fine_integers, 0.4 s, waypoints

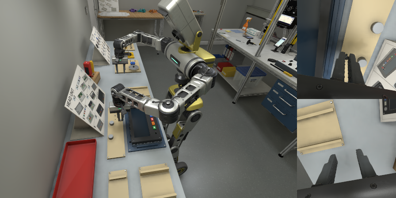R 380 -290 1032, 0 0 -100, 98 -19 0, 40. L 482 99 947, 0 0 -100, 98 -19 0, 8. Base. Camera 596 741 1645, -31 -70 -64, -93 37 5
37974,-28994,103153,-24253,-19930,51,3988,48199,9885,94717,24208,19959,44,797,0,0,0

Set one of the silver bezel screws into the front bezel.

37971,-28983,103166,-24254,-19926,57,3988,45479,20895,96668,24247,19986,-13,18,-1,-4,-4
